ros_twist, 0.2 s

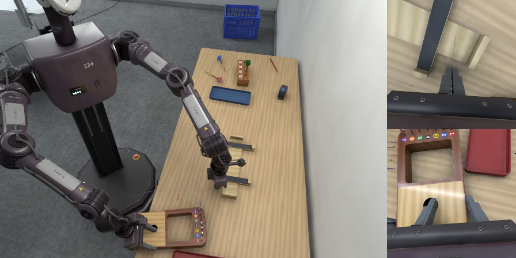R 702 -41 835, 29 49 -82, 86 -51 0, 57. L 654 288 828, 2 1 -100, 88 -48 1, 2. Camera 1104 -138 1879, -55 37 -75, 56 83 1

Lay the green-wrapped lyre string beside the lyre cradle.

right_twist: {linear: {x: 0.000, y: 0.000, z: 0.000}, angular: {x: 0.00, y: 0.00, z: 0.00}}
right_gripper: {position: 0.055}
left_twist: {linear: {x: -0.001, y: 0.007, z: -0.010}, angular: {x: 0.00, y: 0.00, z: 0.00}}
left_gripper: {position: 0.005}
